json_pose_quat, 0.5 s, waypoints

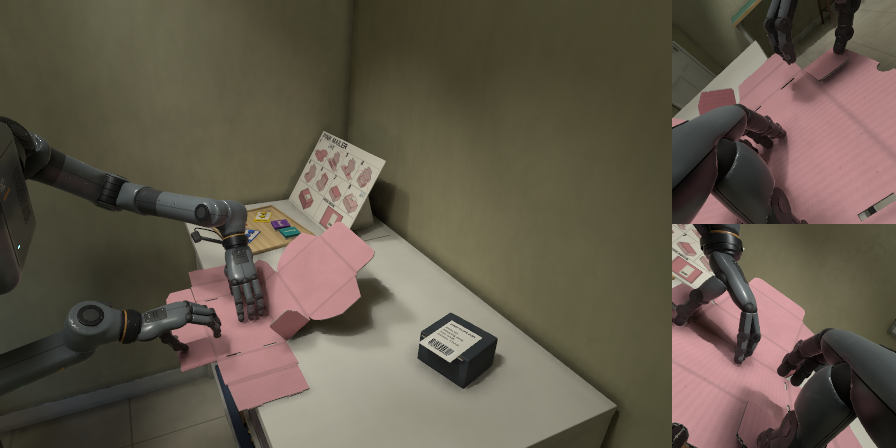R 403 -113 44, 55 9 -83, 84 -2 55, 61, tips 17 8 123, 27 85 124, 6 85 125, -16 85 121. L 522 13 17, 2 -3 -100, -2 100 -3, 96, tips 17 11 122, 29 -106 124, 6 -107 125, -18 -107 121. Base. Camera 326 -946 681, 39 82 -42, 91 -41 3
{"right": {"position": [0.403, -0.113, 0.044], "rotation": [0.171, 0.674, 0.680, 0.233], "gripper": 0.061, "thumb": [0.017, 0.008, 0.123], "index": [0.027, 0.085, 0.124], "middle": [0.006, 0.085, 0.125], "ring": [-0.016, 0.085, 0.121]}, "left": {"position": [0.522, 0.013, 0.017], "rotation": [0.009, -0.010, 1.000, -0.014], "gripper": 0.096, "thumb": [0.017, 0.011, 0.122], "index": [0.029, -0.106, 0.124], "middle": [0.006, -0.107, 0.125], "ring": [-0.018, -0.107, 0.121]}, "base": [0.000, 0.000, 0.000]}

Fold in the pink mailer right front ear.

{"right": {"position": [0.406, -0.113, 0.042], "rotation": [0.170, 0.674, 0.680, 0.232], "gripper": 0.060, "thumb": [0.017, 0.009, 0.124]}, "left": {"position": [0.522, 0.015, 0.001], "rotation": [-0.001, -0.013, 1.000, 0.006], "thumb": [0.017, 0.008, 0.122], "index": [0.029, -0.107, 0.124], "middle": [0.006, -0.105, 0.127]}}
